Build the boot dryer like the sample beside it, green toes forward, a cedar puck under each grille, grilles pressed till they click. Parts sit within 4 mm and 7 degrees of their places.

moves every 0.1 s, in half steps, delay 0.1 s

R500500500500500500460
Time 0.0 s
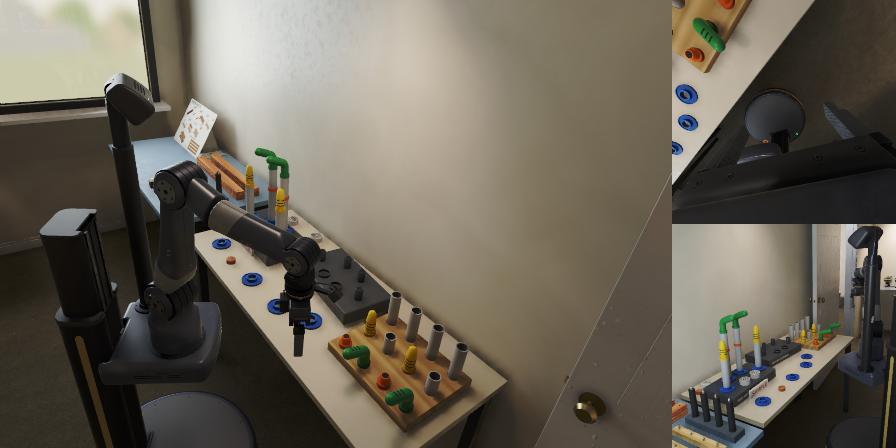C530 R493693444501600500511500401110e419614479

R490506517500498500460
R477514545500496500460
R466520570500494500460
R459526585500494500500
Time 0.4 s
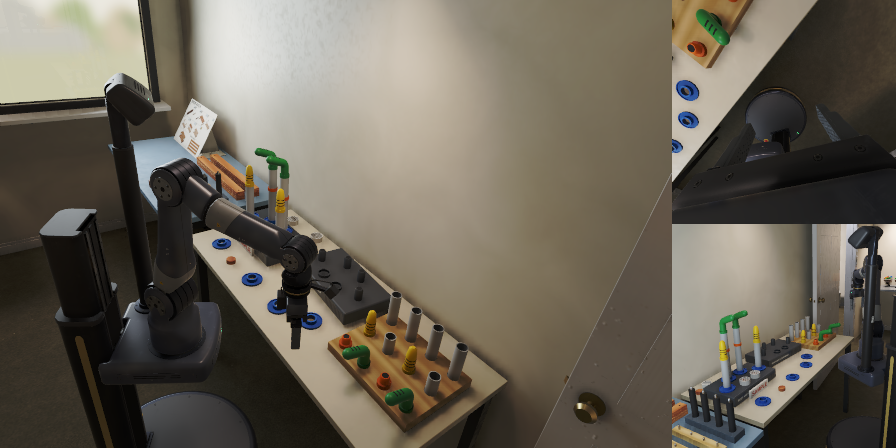C530 R490695451501600500513500401086e416614481

R457528590500492500500
R456528592500492500500
R454530591502492501500
R454530591502492501500
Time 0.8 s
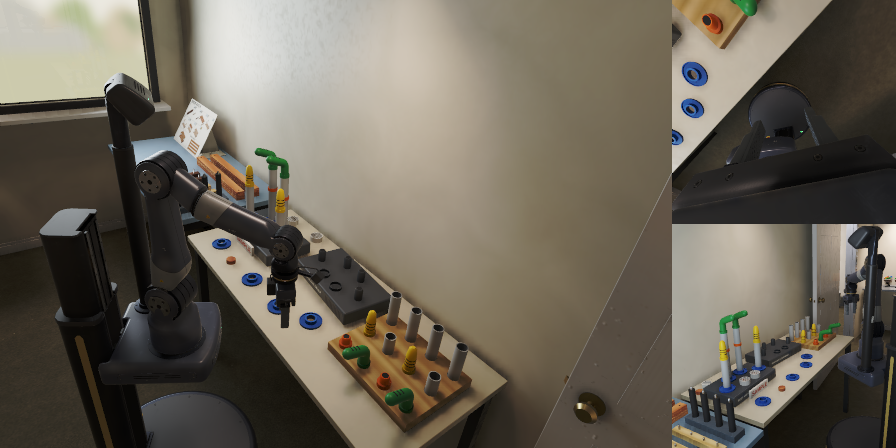C530 R481702471501600499518499402059e405612487

R456530592502492501500
R456530592500492500500
R457530590500492500500
R457530590502492501500
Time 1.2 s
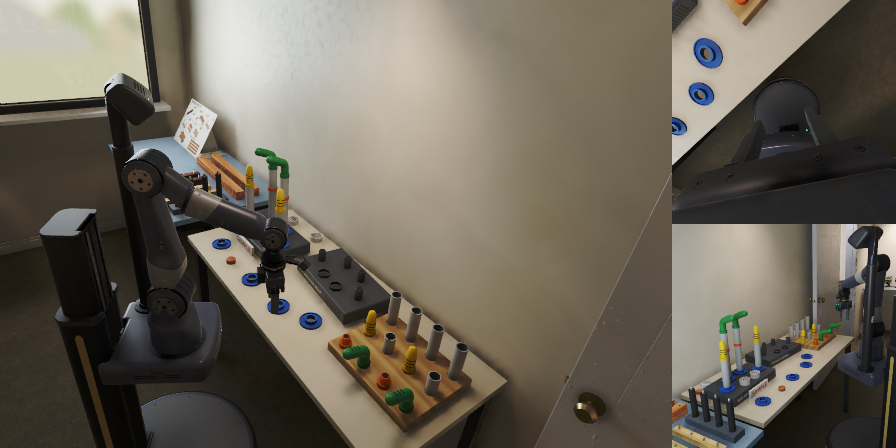C530 R472709492501600499524499403059e397612488

R458528591502492501500
R458528593502492501500
R456530592503492499500
R456532592502492501500
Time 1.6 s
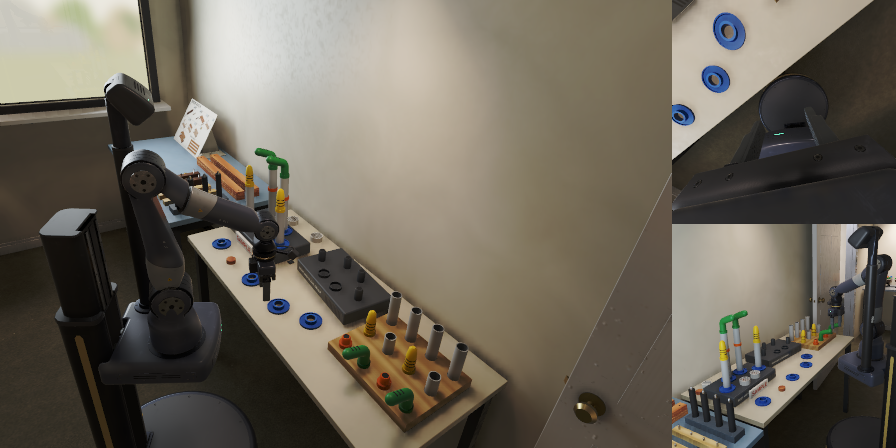C530 R462715512500600499530499405059e395613486

R458530593502492501500
R459530594502492501500
R458530593502492501500
R458530593502492501500
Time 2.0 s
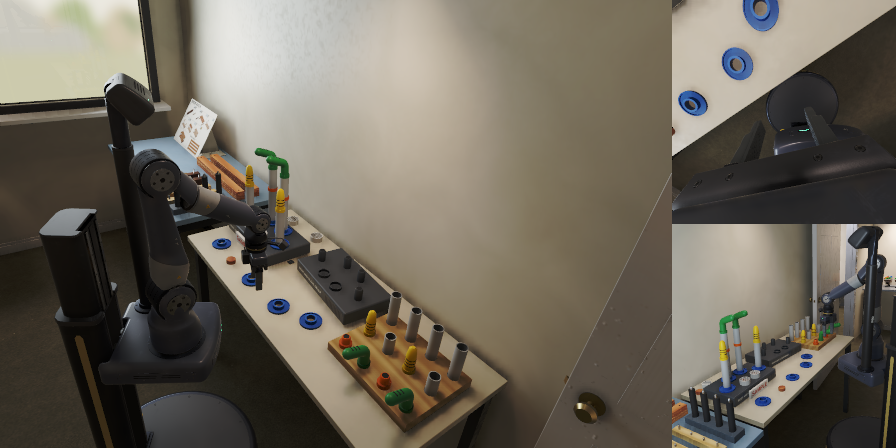C530 R453722532500600499536499407059e401612488

R457530595502492501500
R457530595502492501500
R458530593502492501500
R459530594502492501500
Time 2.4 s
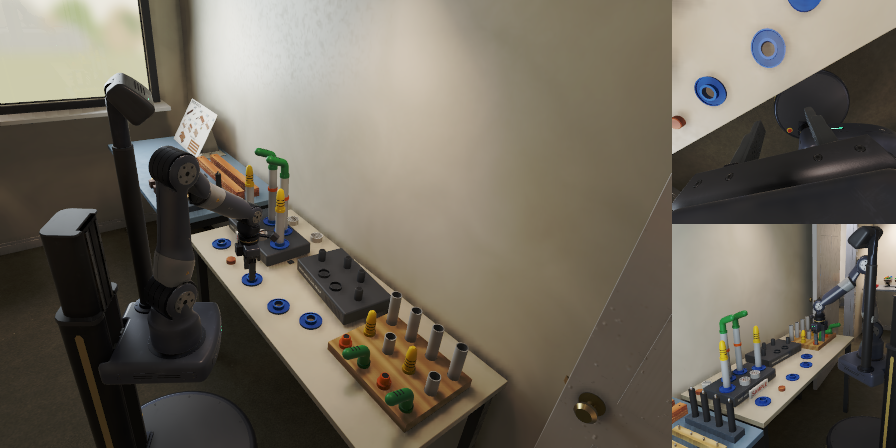C530 R443729553501600499542499409059e409613499

R459530595502492501500
R457532595502492501500
R459532594502492501500
R459530594502492501500
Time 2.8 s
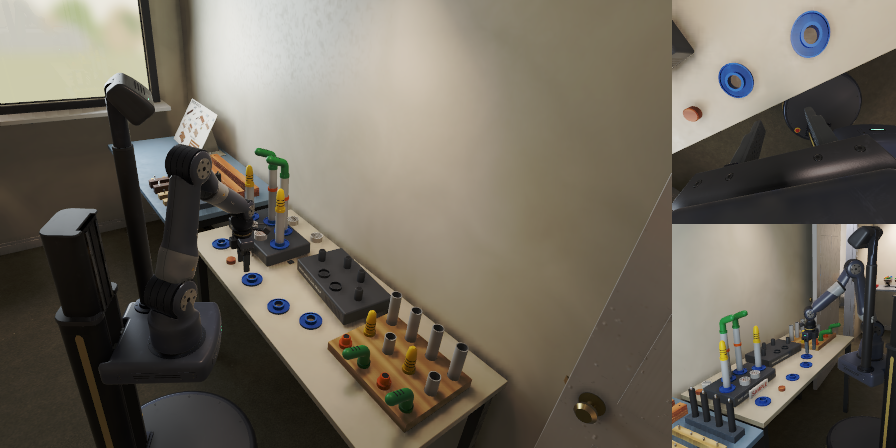C530 R434736574500600499547499412059e412617515

R459530595502492501500
R457530595502492501500
R458530593502492501500
R458530593502492501500
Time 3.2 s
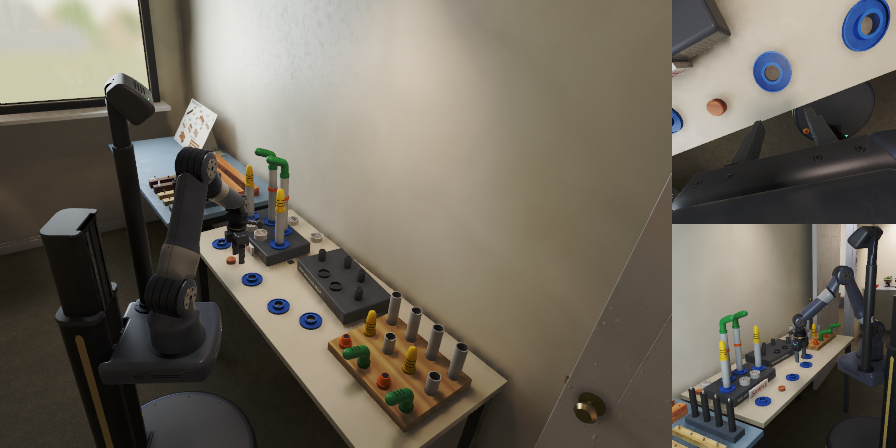C530 R426742592500600499552499414059e412625533

R458532593502492501500
R458534593502492501500
R462534584500492500500
R465534576502494501500
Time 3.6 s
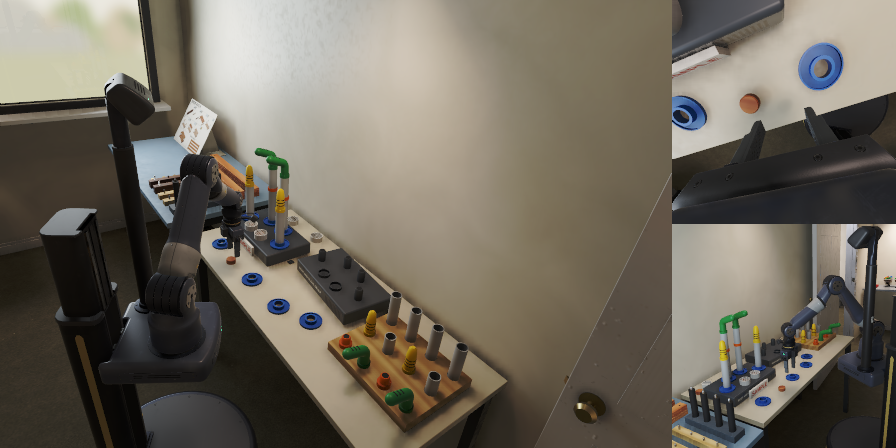C530 R416750615500600499558499418059e408636549

R470534561502496501500
R479534541502496501500
R489524524
R498510508
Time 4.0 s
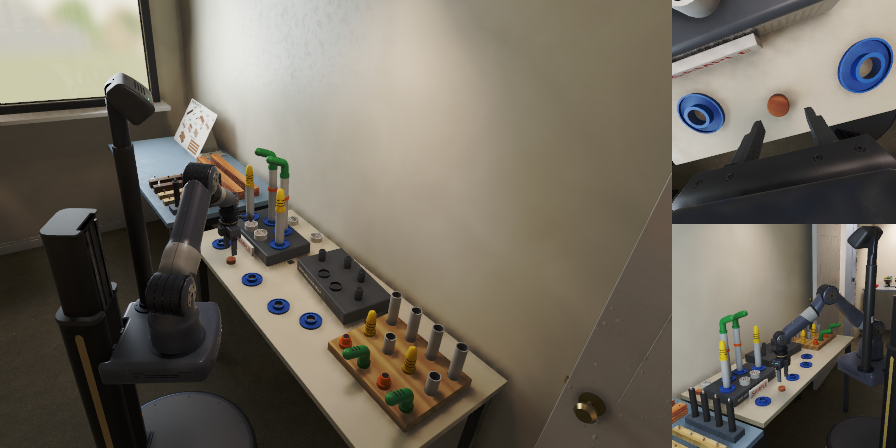C530 R410757627500600499560500420059e406647559

R500500500
hold
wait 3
R502498496
hold
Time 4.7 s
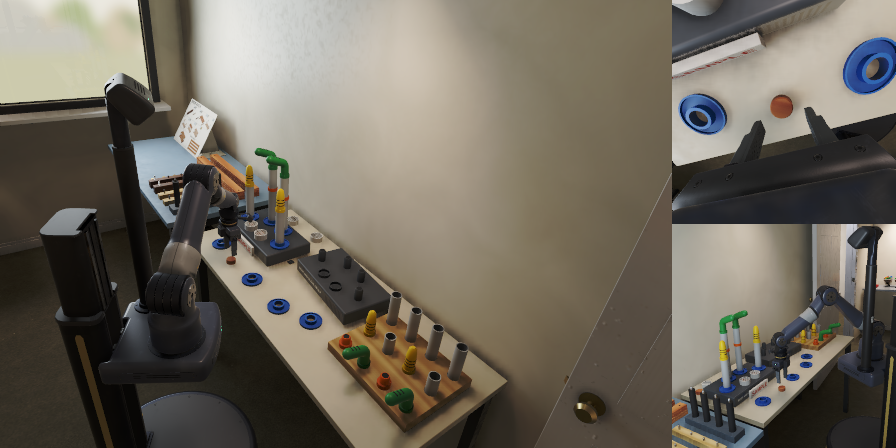C530 R410758628500600500561500420059e405649560

hold
R500498500
R498498504
R497504507
R496526505
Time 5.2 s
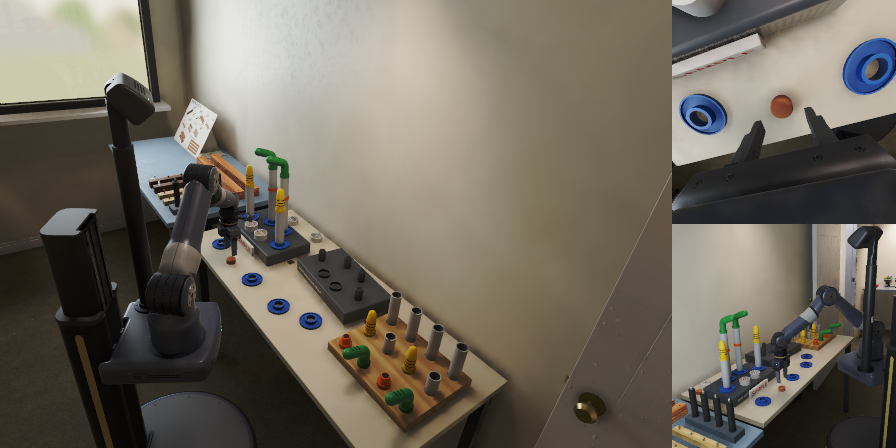C530 R410758628500600500560500420059e405649560

R498550499
R501554498
R501540498
R501520498
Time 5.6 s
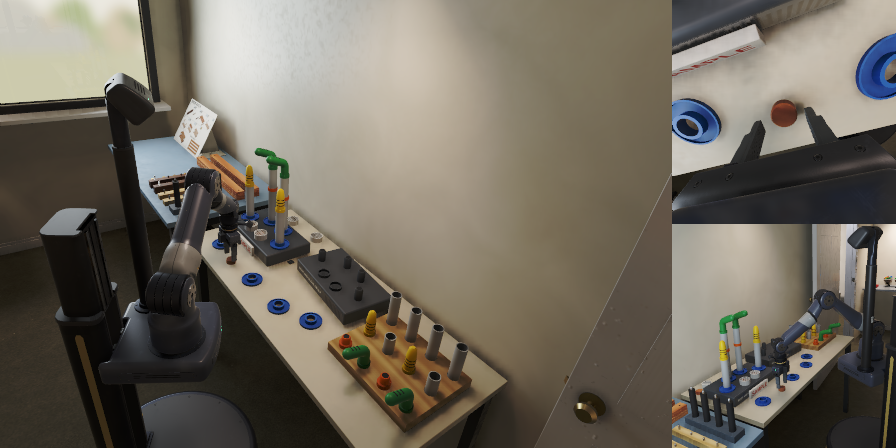C530 R409767629500600500560500420059e405654564

hold
hold
R499498497500500500470
hold
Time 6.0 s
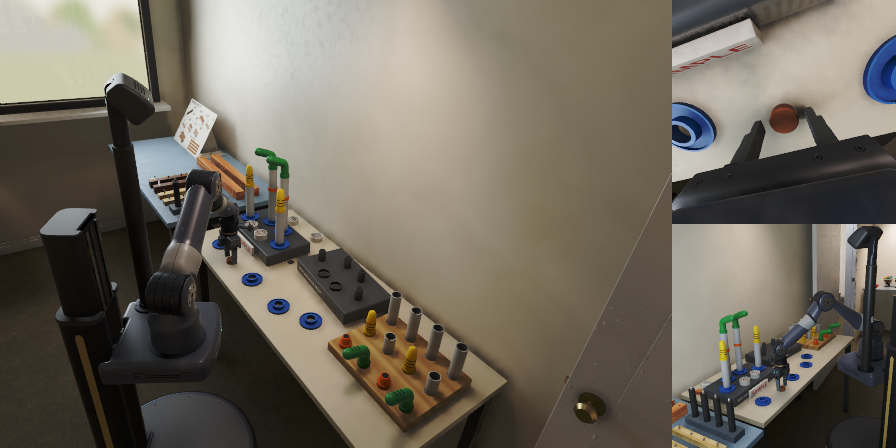C530 R409769629500600500560500420059e405655565

hold
hold
hold
hold
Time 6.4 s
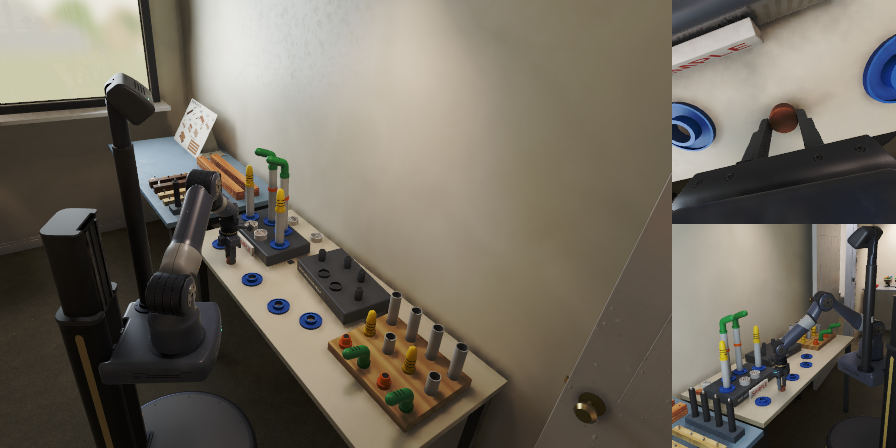C530 R409769629500600500560500420038e405655565

R503494497
R515476491
R529460480
R553458465500502500500
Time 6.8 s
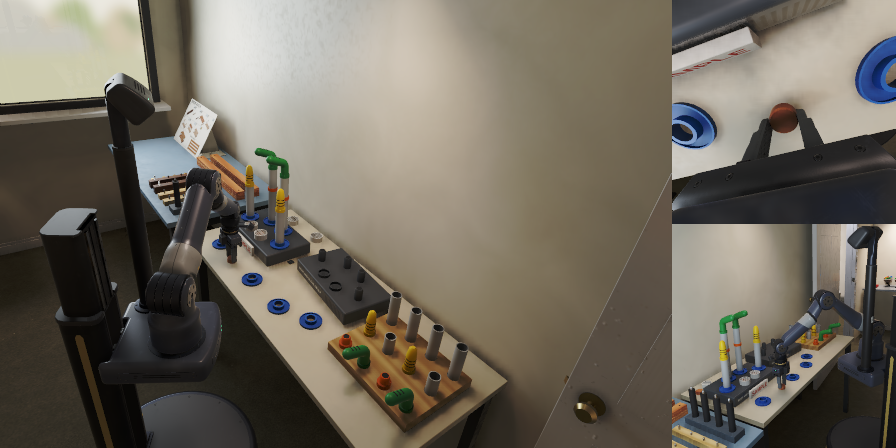C530 R411766628500600500561500420038e406654564

R573464452
R582472445498504499500
R585476444
R585478444500502500500
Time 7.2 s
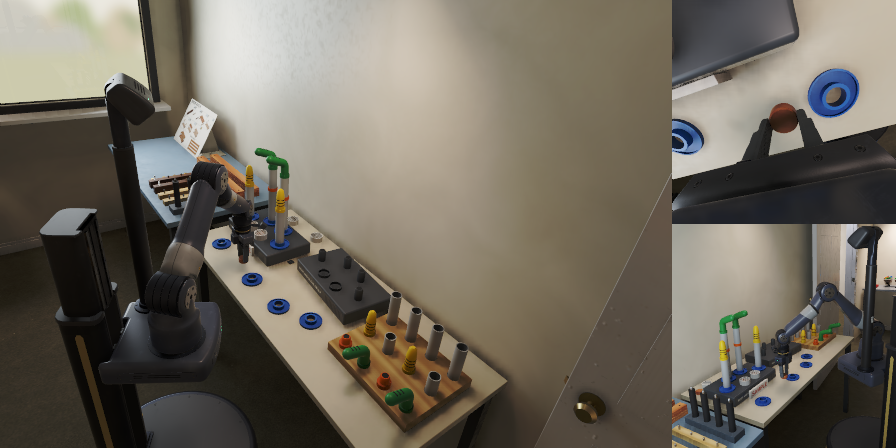C530 R427759617500600500559500419038e413645556

R586478447500502500500
R590478453500504500500
R590480457
R594480462
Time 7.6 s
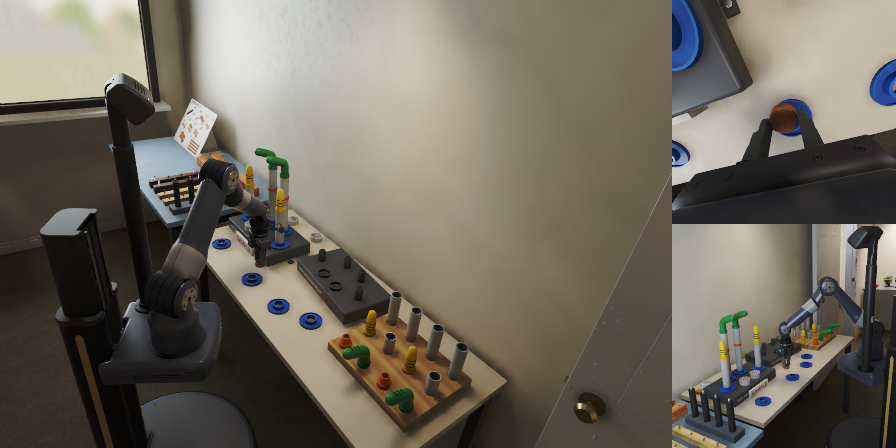C530 R446755606499600500557500418038e423639549

R596480469499502497500
R597480476499504497500
R599480481500504500500
R600480488500504500500
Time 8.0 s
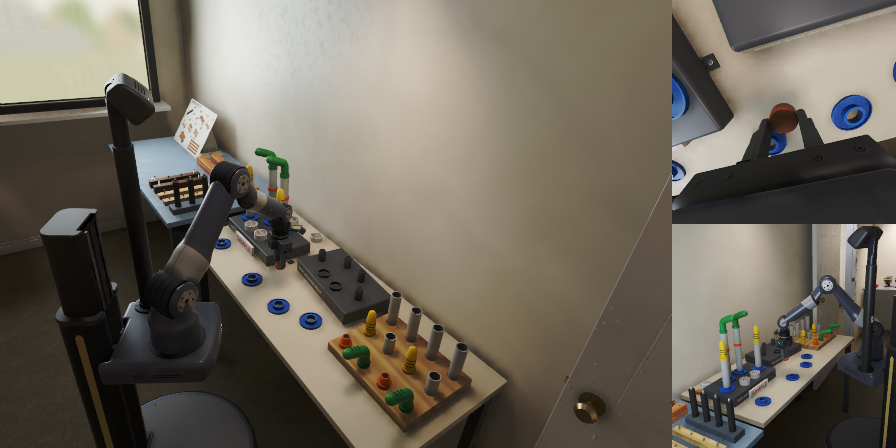C530 R468750600500600500555500417038e432639544

R600480493
R600482497501502498500
R597484498500504500500
R589488497
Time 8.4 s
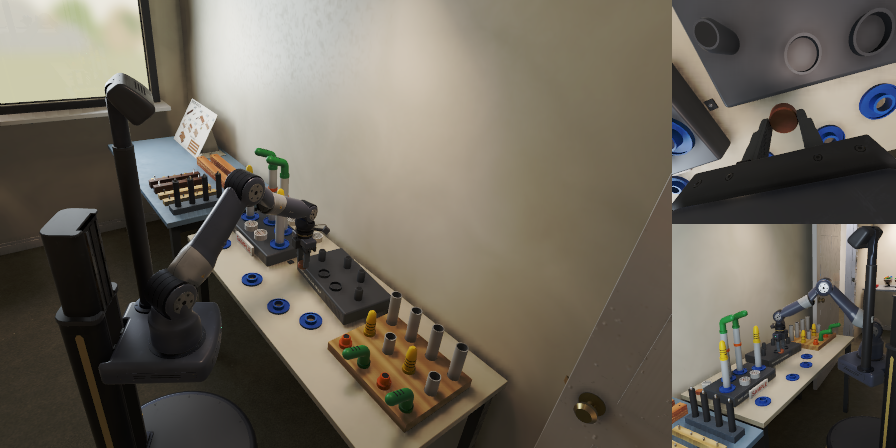C530 R490746598500600500554500416038e443643542

R582494498501502498500
R563504498
R543512498
R521510498
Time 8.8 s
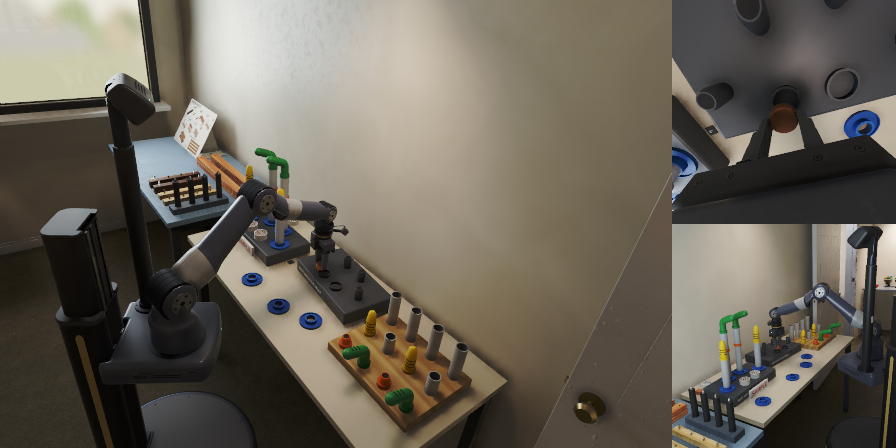C530 R506746598500600500552500415038e452651542

hold
hold
R498496499
hold
R499500497
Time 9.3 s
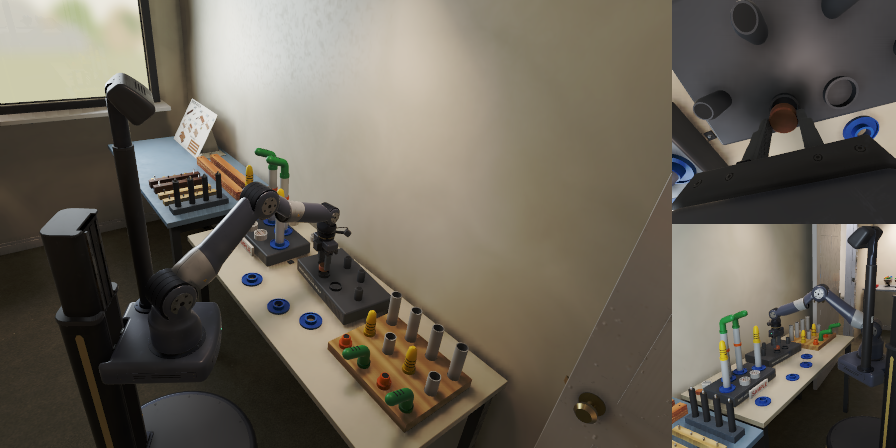C530 R508747598500600500552500415038e454654543

R501512498
R503524497
R503526497
R501520498
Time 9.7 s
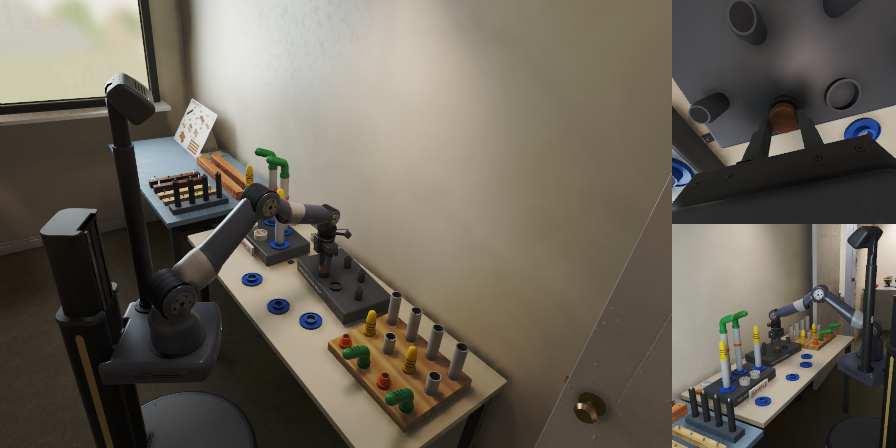C530 R508750598500600500552500415038e455655543

R498512499
R496508498
hold
R499500497
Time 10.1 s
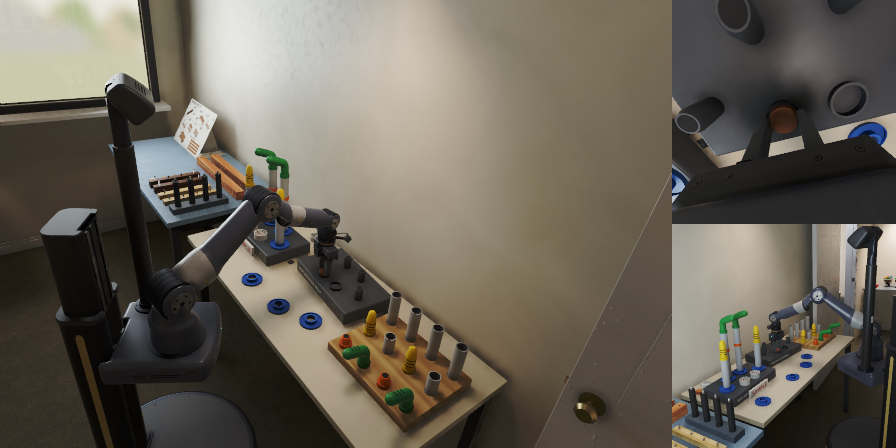C530 R509754598500600500552500415038e456657544

hold
hold
R499500497500500500521
hold
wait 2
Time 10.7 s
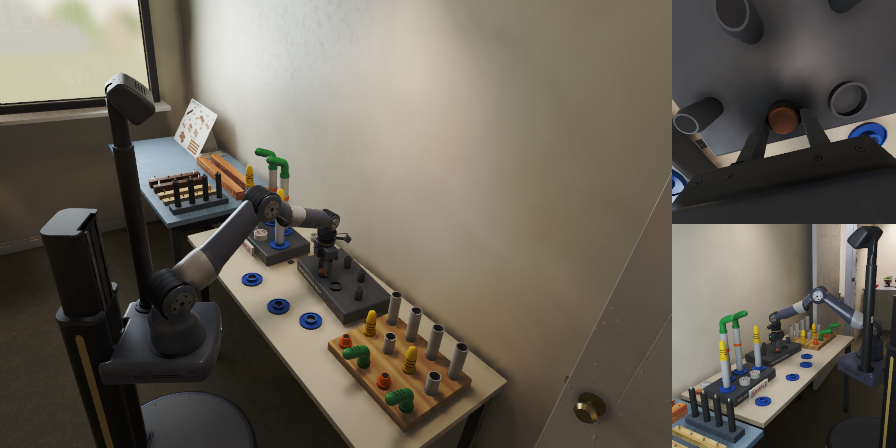C530 R509754597500600500552500415052e456657544

R498498499
hold
R492488498
R478468499
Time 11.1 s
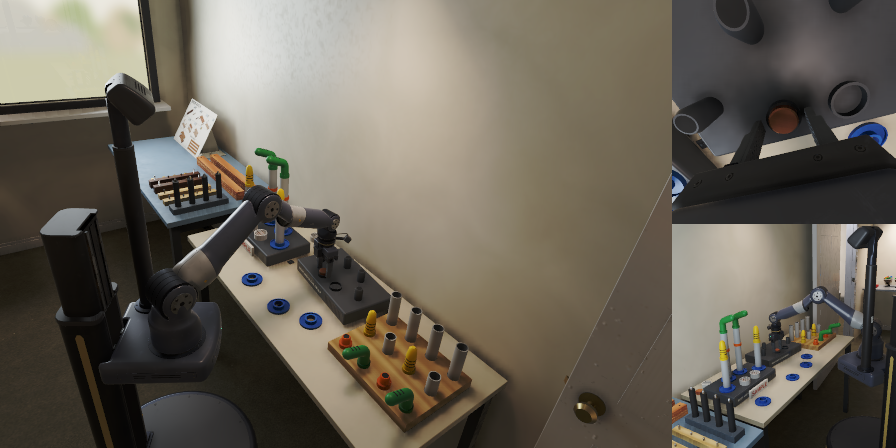C530 R508754598500600500552500415059e456657544

R453464501500498500500
R425480501
R405500501500496500500
R398510502
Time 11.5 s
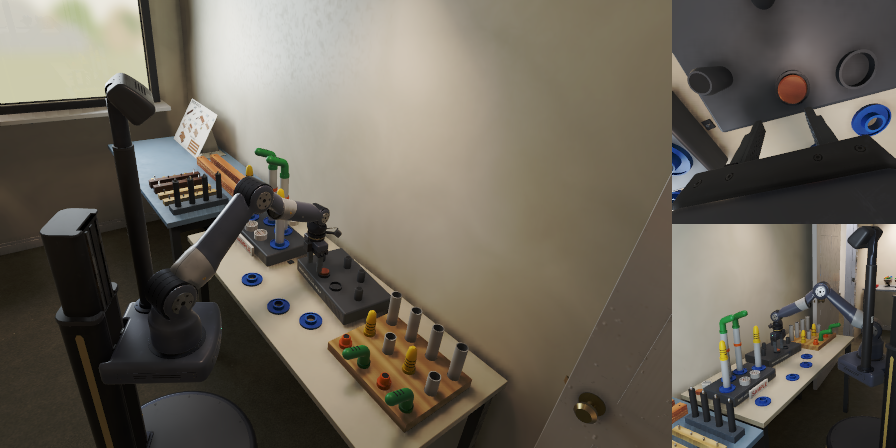C530 R496749598500600500553500415059e450649543

R396514501500496500500
R396514501500496500500
R398514502502496501500
R401516501501496503500
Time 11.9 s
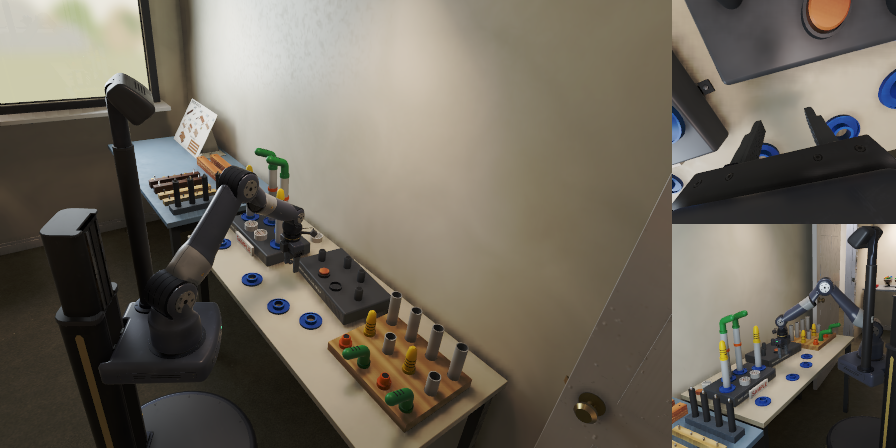C530 R473753599501600500556499417059e438642544

R399516500499496502500
R398518502500496500500
R403520502500496500500
R414524500500496500500
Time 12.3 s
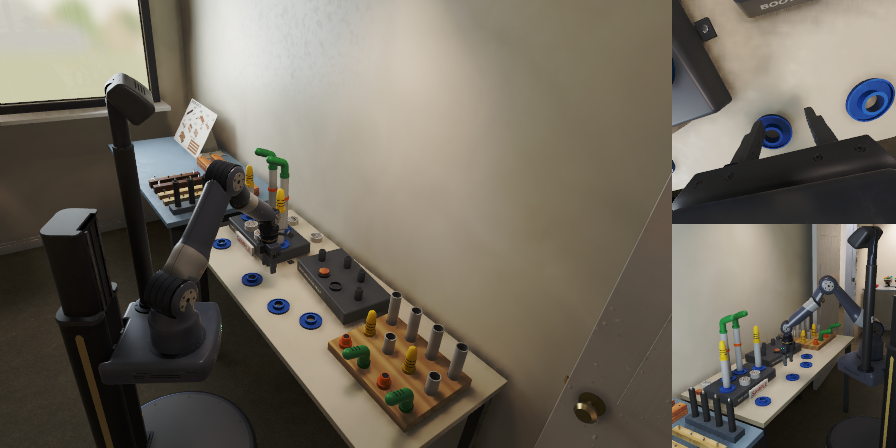C530 R451757600500600500559500419059e428639546

R431526502
R452528500501498503500
R472522498499498502500
R490508498
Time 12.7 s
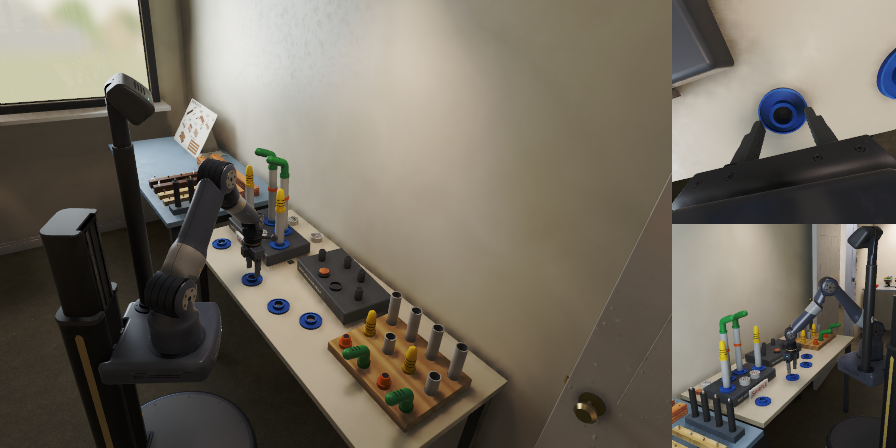C530 R438763601500600500560500420059e421639549

hold
R500498500
hold
R499508497
R497522497
